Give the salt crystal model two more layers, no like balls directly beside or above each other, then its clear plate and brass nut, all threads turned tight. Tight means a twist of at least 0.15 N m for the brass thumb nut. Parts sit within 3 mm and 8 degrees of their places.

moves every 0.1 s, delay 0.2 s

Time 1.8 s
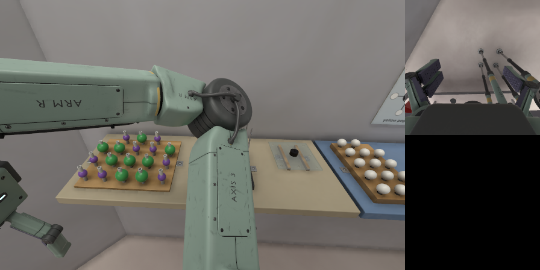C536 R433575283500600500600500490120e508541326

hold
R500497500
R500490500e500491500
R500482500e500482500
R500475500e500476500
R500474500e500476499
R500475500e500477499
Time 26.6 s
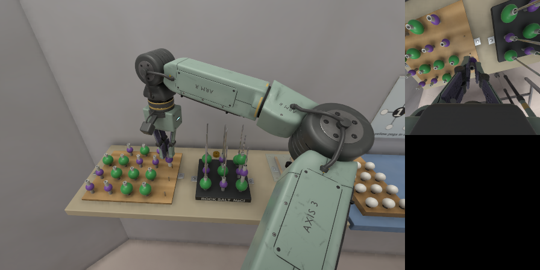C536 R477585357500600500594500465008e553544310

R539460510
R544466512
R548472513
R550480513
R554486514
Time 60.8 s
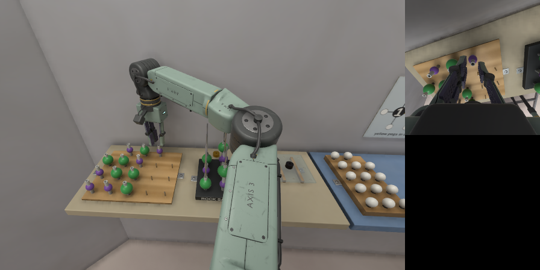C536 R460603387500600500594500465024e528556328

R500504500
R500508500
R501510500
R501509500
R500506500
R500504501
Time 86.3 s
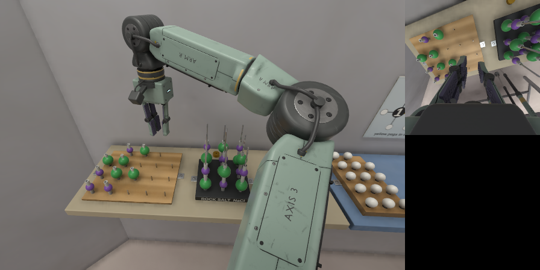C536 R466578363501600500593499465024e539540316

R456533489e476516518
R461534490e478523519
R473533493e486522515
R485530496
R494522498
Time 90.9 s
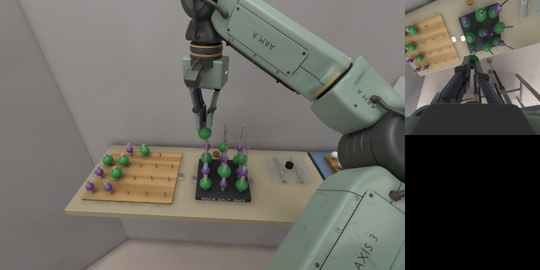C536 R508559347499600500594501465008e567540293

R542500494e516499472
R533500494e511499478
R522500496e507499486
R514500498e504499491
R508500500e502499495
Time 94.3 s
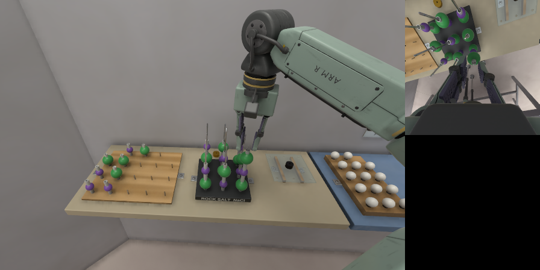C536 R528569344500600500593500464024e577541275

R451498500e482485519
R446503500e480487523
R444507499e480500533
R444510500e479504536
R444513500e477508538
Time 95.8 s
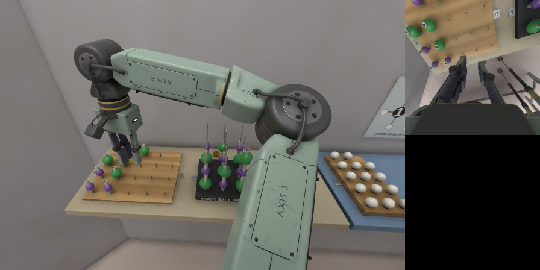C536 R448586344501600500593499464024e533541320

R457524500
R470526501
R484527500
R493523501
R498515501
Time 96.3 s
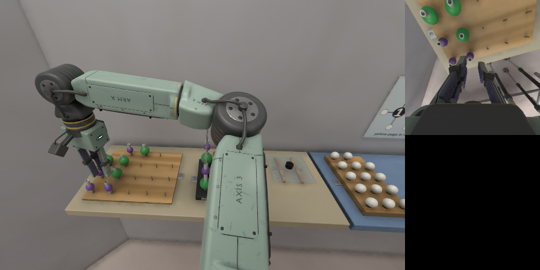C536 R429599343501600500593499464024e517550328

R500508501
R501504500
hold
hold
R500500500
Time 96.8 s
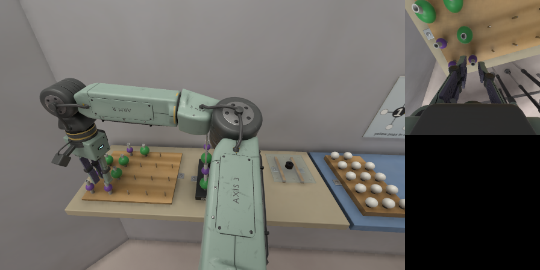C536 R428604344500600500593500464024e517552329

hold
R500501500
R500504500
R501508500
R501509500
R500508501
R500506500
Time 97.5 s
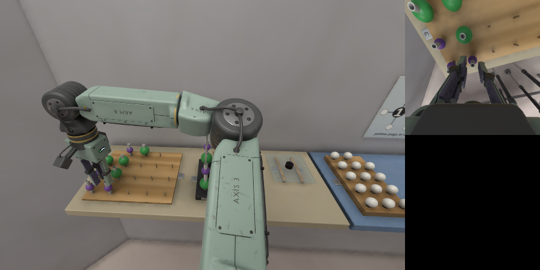C536 R429606343500600500593500465024e518553329

R500504500
hold
hold
R500500500500500500484
hold
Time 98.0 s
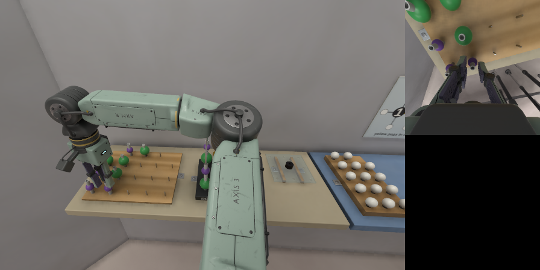C536 R429608344500600500593500464024e518554330

hold
hold
hold
hold
hold
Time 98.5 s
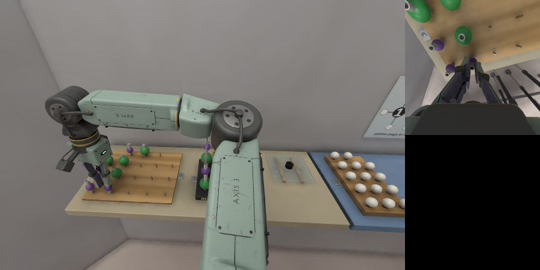C536 R429608344500600500593500464008e518554330

hold
R500494500
R501485500
R504473500
R509464501
R522459503
R534459505
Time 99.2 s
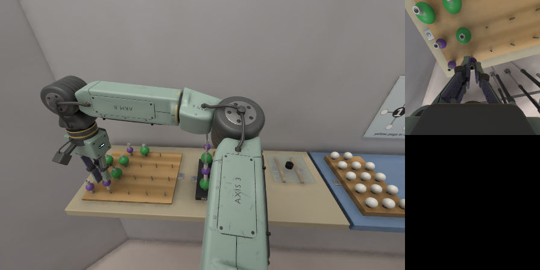C536 R430598344500600500593500464008e519550328

R544462507
R546466506
R549467507
R549468507
R548469507
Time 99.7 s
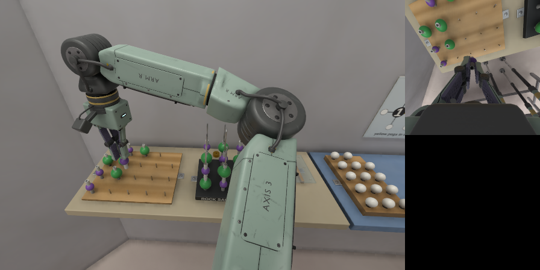C536 R452579347500600500593501464008e535543320

R548469507
R550469507
R551471507
R552475508e524494479
R554479508e524489473
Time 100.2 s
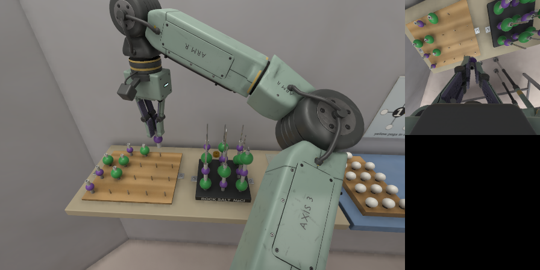C536 R477563350499600500593501464008e549541311

R555483508e524487470
R557488508e523488469
R557493508e522492471
R558497508e520496473
R556499508e517498476
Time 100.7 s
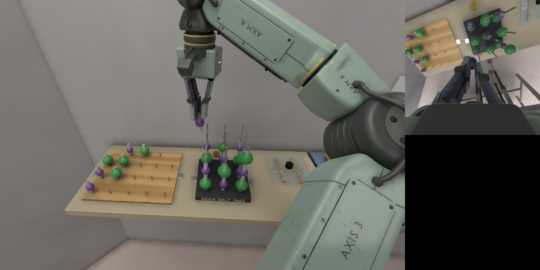C536 R506555354499600500593501464008e561536296

R553501508e514499479
R543504506e512502485
R531507505
R517510503
R507511501
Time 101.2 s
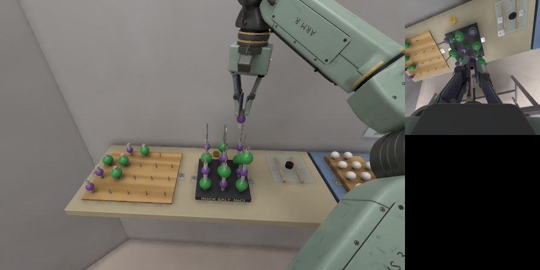C536 R530556358499600500593500464008e569537287

R501510500
R500506500
hold
hold
hold
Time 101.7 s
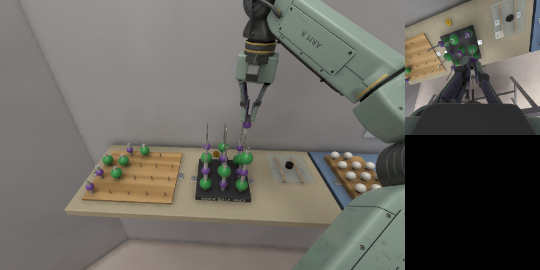C536 R532560358500600500593500464008e570539287

R499505500
R499511500
R500518500
R501523500
R501529500
R500531500
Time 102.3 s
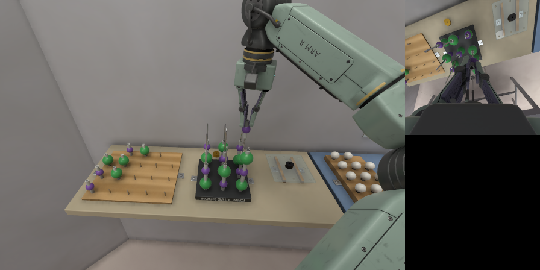C536 R532566358500600500593500464008e573542286

R500525499
R500517500
R500509500
R500505500500499500521
hold
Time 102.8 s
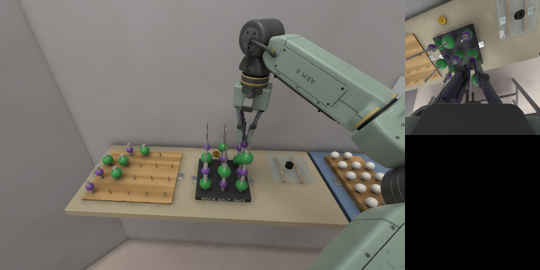C536 R532577358500600500593500464008e576548285

hold
hold
hold
hold
hold
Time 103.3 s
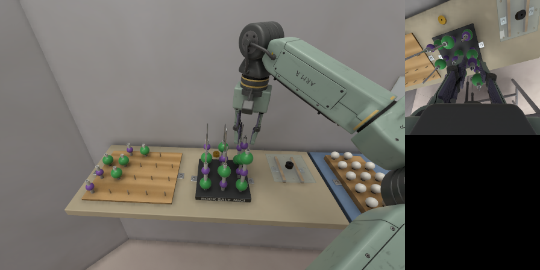C536 R532578358500600500594500465030e576548285

hold
R500494500500500500494
R499487500
R498476500
R496469501
R488469505
R477475508
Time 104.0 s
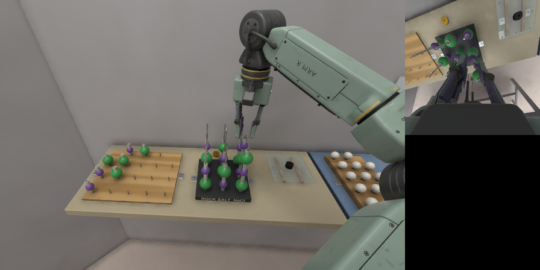C536 R531569358500600500594500465024e573544286

R464486513e477485520
R455497516e475489524
R450508517e474495527
R449516517
R451520517
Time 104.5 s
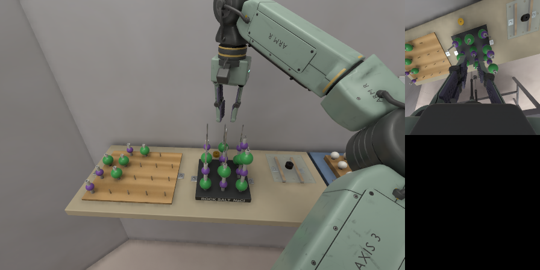C536 R513564364500600500594500465024e562538297

R452520517
R451522517
R451522517
R451522517
R452521517
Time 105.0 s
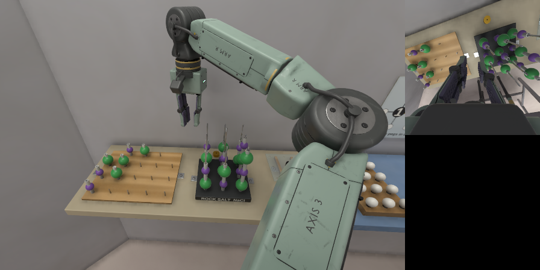C536 R487574373501600499594499465024e547540312

R451522517
R452521517
R452521517
R453521517
R456524516
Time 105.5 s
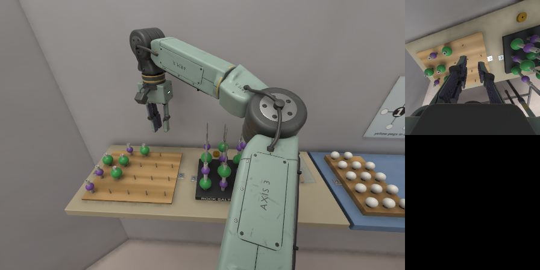C536 R462585382501600499594499465024e528545324

R463526514
R473528510
R486527505
R495521502
R499514501
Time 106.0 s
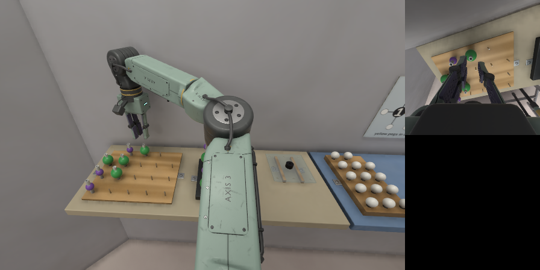C536 R446598388501600499594499465024e513553330

R500508500
R501505500
hold
hold
hold
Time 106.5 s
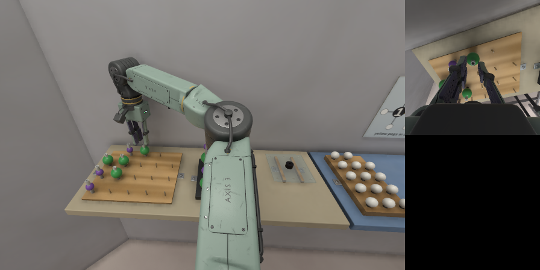C536 R445603388500600500594500465024e514555331

R500504500
R500508500
R500509500
R500507500
R500505500
R501504500
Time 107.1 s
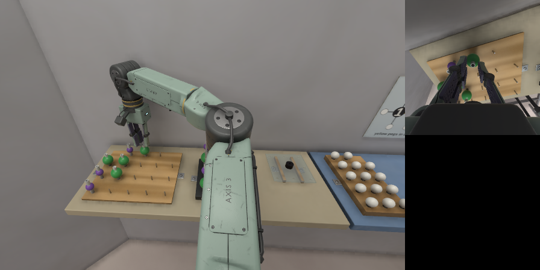C536 R445605388500600500594500465024e515556331

hold
hold
hold
R500500500500500500485
hold
hold
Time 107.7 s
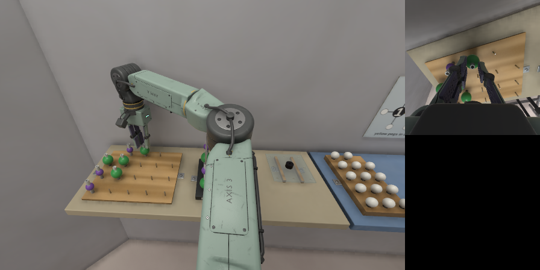C536 R446607388500600500594500465024e515556331

hold
hold
R499500500500500500497
hold
hold
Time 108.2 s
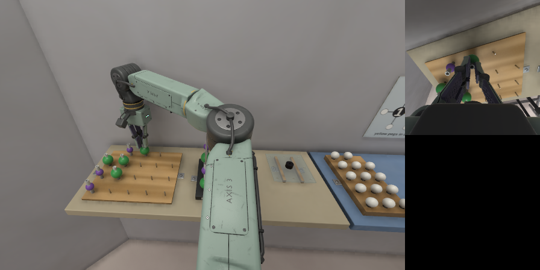C536 R446607388500600500594500465009e515556331

hold
hold
R500494500
R501487500
R504476500
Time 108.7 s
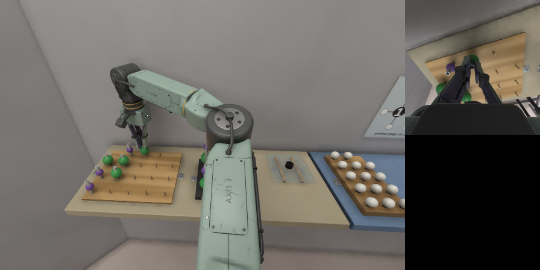C536 R446607388501600500594499465008e515556331

R509467498
R520461496
R530459495
R536459494e524477485
R538460493
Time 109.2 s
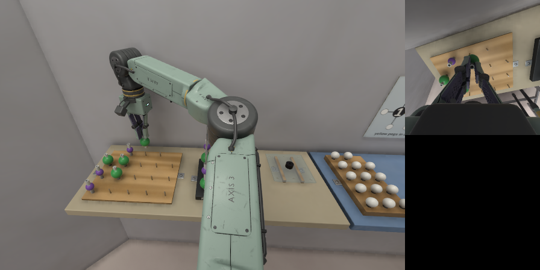C536 R451592387500600500594500465008e519549328

R539460492
R540461492
R542464492
R544468492
R547473491
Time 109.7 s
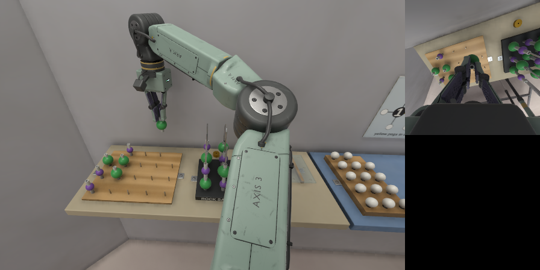C536 R471571383500600500594500465008e531539319

R550478491
R552485490
R553490491
R555495490
R554498490
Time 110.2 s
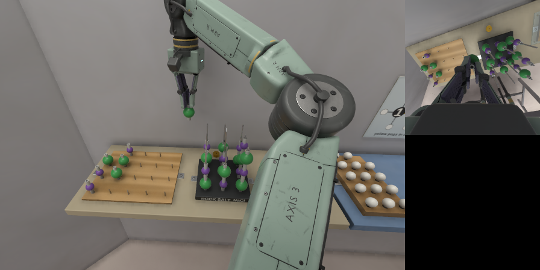C536 R496560378500600500594500465008e546535309

R553500490
R550500491
R543501492
R534500494e514500485
R522500496
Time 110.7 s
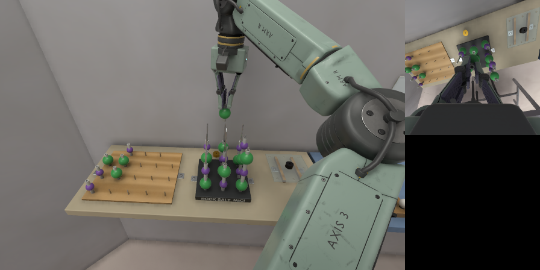C536 R523559373500600500594500465008e560537299

R514500497
R507500499
R505500499
hold
hold
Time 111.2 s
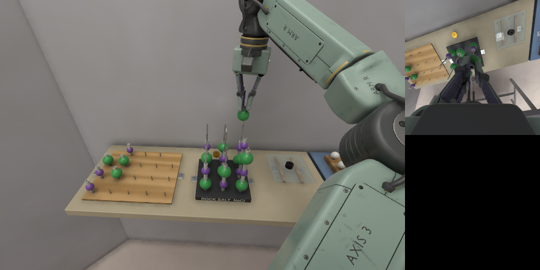C536 R532559372500600500594500465008e563537296

hold
R499505501
R500511501
R501518501
R501524500
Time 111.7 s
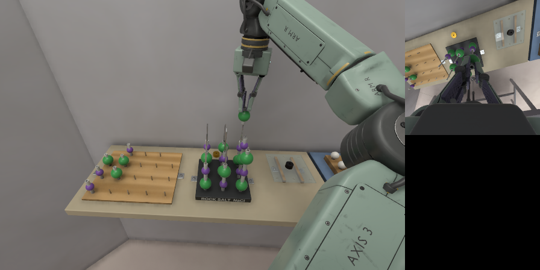C536 R532561372500600500594500465008e563538296

R500529500
R500531500
R500525500
R500516500
R500509500
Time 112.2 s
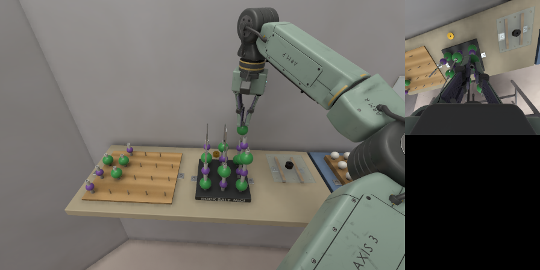C536 R532575372500600500594500465008e568545295

R500505500500500500522
hold
hold
hold
hold
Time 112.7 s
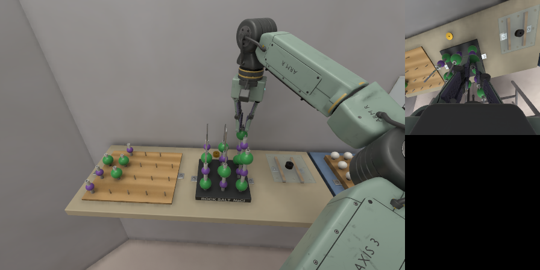C536 R532577372500600500594500465019e569546294

hold
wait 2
R500494500500500500494
R498486500
R493476501
R485470503
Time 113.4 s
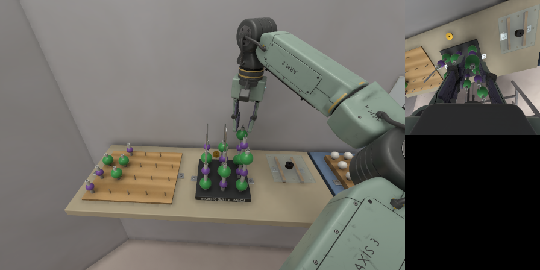C536 R533576372500600500594500465029e568545295

R474473504
R465483506
R455496508
R448507509
R445515509
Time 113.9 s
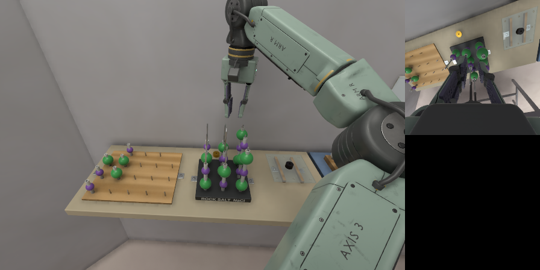C536 R521564374500600500594500465024e559539302

R445518509e475501521
R446519509
R446518509
R445519509
R445519509
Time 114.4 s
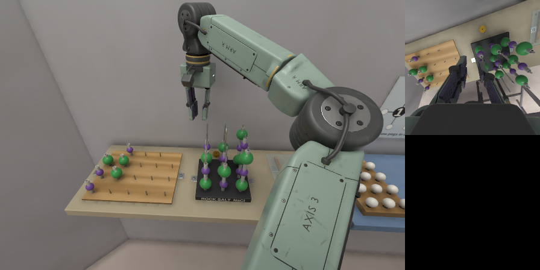C536 R493572378501600500594499465024e545540313

R446518509
R445519509501500501500
R447519509
R447519509
R445518509
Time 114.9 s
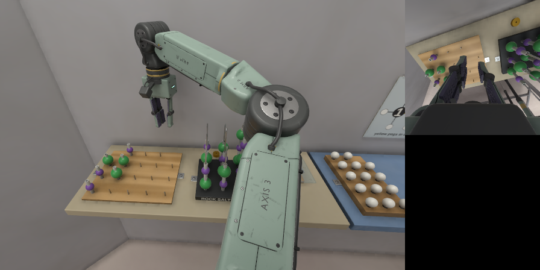C536 R465582383500600500594499465024e526544324

R447519509
R450520508
R456522508
R468525506
R481527504
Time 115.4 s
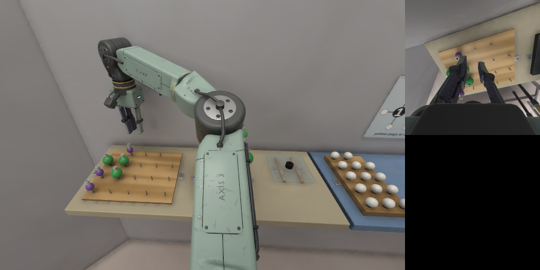C536 R438592387500600500594499465024e503551330

R493523502
R498516501
R501509500
R501505500
hold
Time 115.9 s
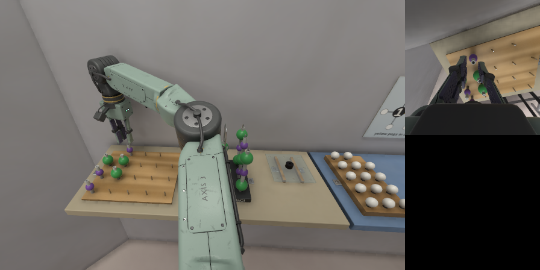C536 R431603389500600500594500465024e500556332

hold
hold
R500504500
R500507500
R501509500
R501508500
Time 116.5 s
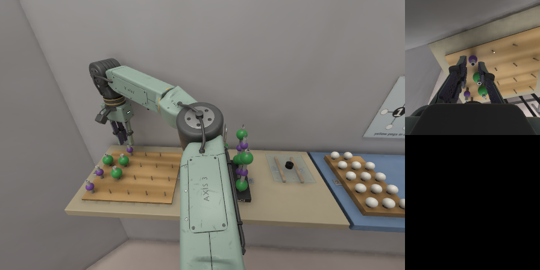C536 R431604389500600500594500465024e501556332

R500506501
R500504501
hold
hold
R500500500500500500484
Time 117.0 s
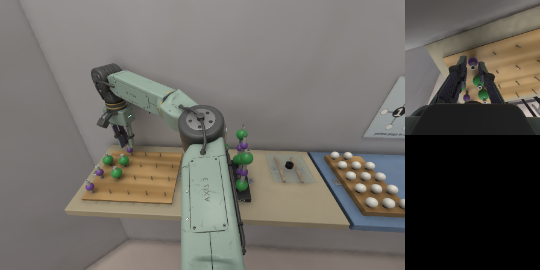C536 R431608389500600500594500465024e501558332

hold
hold
hold
hold
hold
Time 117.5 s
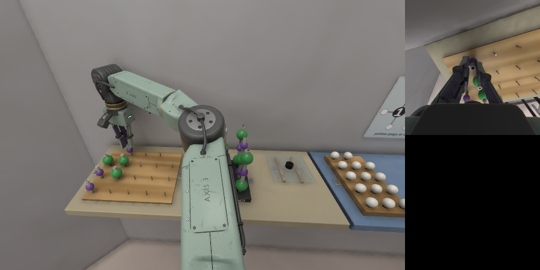C536 R431608389500600500594500465009e501558332

hold
hold
R500494500
R500486500
R503474498
R509466495
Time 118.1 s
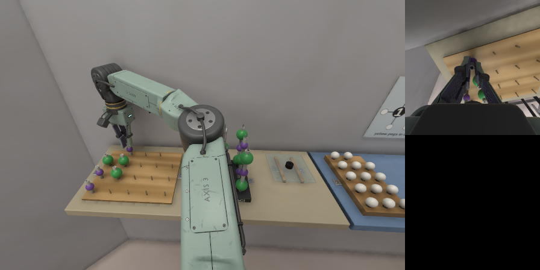C536 R431605389500600500594500465008e501557332

R520463490
R532464484
R541469479
R545474477e548480485
R546477477
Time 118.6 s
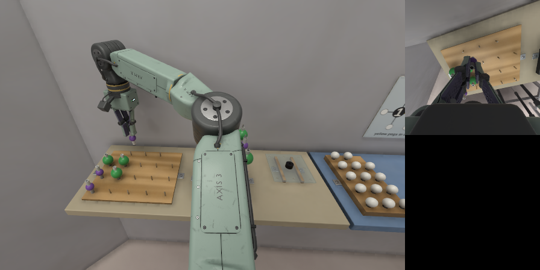C536 R443588383500600501594500465008e513547328

R547476476
R547476476
R548476476
R547477476
R547477476
